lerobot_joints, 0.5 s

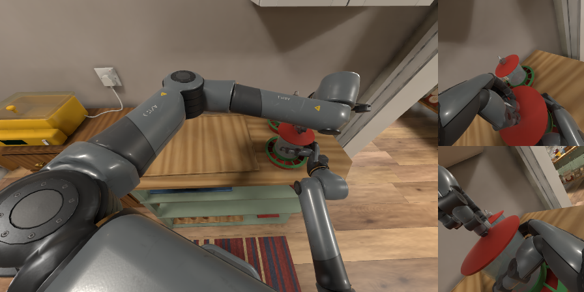R joints 2 12 -21 108 9 -28 84, 624 -73 852, 46 85 -26, 88 -47 0, 96, tips 17 -14 121, 29 107 123, 6 101 125, -17 100 122. L joints 87 27 -77 90 54 -91 98, 624 -67 940, -1 0 -100, -95 -31 1, 27, tips 17 -25 123, 25 -68 125, 6 -69 125, -13 -41 67. Torso joints 556. Base. Head 25 49. Camera 120 32 1312, 59 27 -76, 42 -91 0
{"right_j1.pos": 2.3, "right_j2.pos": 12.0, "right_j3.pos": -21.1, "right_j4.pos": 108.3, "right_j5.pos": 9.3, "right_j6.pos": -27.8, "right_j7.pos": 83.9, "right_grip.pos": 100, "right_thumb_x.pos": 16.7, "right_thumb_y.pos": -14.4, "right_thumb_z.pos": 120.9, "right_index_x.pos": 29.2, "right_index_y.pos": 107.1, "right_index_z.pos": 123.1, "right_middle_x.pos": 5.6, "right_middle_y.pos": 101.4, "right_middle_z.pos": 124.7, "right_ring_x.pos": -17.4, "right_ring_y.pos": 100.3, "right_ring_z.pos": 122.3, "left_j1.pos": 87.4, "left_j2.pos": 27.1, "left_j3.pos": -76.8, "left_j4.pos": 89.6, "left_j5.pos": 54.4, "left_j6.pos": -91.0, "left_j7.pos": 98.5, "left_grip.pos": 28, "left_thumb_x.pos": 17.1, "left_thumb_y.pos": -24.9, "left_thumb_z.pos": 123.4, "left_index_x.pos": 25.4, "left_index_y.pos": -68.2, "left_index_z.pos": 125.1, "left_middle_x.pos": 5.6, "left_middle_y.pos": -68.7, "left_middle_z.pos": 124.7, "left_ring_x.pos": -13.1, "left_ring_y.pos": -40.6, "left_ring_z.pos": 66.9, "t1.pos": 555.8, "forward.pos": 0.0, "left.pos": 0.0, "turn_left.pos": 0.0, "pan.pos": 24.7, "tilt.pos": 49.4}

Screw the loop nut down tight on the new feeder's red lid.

{"right_j1.pos": 2.2, "right_j2.pos": 11.8, "right_j3.pos": -21.0, "right_j4.pos": 107.8, "right_j5.pos": 9.1, "right_j6.pos": -27.4, "right_j7.pos": 83.8, "right_grip.pos": 91, "right_thumb_x.pos": 13.7, "right_thumb_y.pos": -0.4, "right_thumb_z.pos": 122.9, "right_index_x.pos": 30.1, "right_index_y.pos": 89.0, "right_index_z.pos": 127.4, "right_middle_x.pos": 6.6, "right_middle_y.pos": 95.3, "right_middle_z.pos": 124.6, "right_ring_x.pos": -18.3, "right_ring_y.pos": 97.8, "right_ring_z.pos": 123.0, "left_j1.pos": 87.3, "left_j2.pos": 27.6, "left_j3.pos": -76.6, "left_j4.pos": 89.9, "left_j5.pos": 54.5, "left_j6.pos": -91.0, "left_j7.pos": 98.1, "left_grip.pos": 9, "left_thumb_x.pos": 17.8, "left_thumb_y.pos": -37.4, "left_thumb_z.pos": 120.7, "left_index_x.pos": 24.4, "left_index_y.pos": -57.6, "left_index_z.pos": 123.1, "left_middle_x.pos": 5.6, "left_middle_y.pos": -60.7, "left_middle_z.pos": 123.0, "left_ring_x.pos": -13.1, "left_ring_y.pos": -40.6, "left_ring_z.pos": 65.4, "t1.pos": 555.6, "forward.pos": 0.0, "left.pos": 0.0, "turn_left.pos": 0.0, "pan.pos": 24.6, "tilt.pos": 49.4}
